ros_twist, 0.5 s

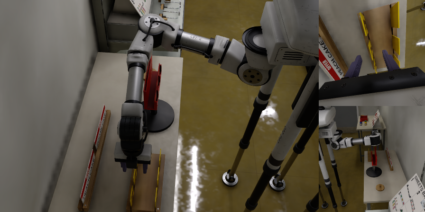R 616 270 866, 0 0 -100, -100 2 0, 56. Base. Camera 508 808 1845, 4 -64 -77, -100 -6 1

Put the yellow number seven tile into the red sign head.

twist: {linear: {x: 0.003, y: -0.002, z: -0.065}, angular: {x: 0.00, y: -0.01, z: 0.00}}
gripper: {position: 0.018}
cmd_vel: {linear: {x: 0.000, y: 0.000}, angular: {z: 0.000}}
